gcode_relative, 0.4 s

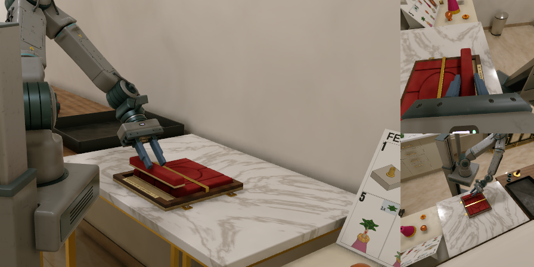R 241 -256 83, -53 -53 -66, -70 72 -1, 32. Base. Camera -1009 -481 515, 96 8 -27, 10 -99 4

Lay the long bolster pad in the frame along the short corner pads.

G91 G1 X-4.3 Y12.3 Z-5.0 A0.3 B0.0 C0.2 S28.4
